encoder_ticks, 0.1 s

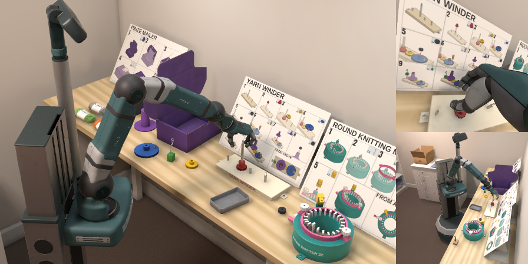R joints -34 18 106 14 26, 536 354 109, -5 28 -96, 97 24 2, 38, tips 15 20 124, 22 73 125, 4 73 125. Torso joints 478. Base. Camera 466 -1539 1313, -4 85 -52, 100 5 0
1662,2258,3254,2211,2339,38,15,20,124,22,73,125,4,73,125,478,0,0,2048

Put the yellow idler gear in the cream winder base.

1626,2243,3268,2222,2266,38,15,20,124,22,73,125,4,73,125,478,0,0,2048
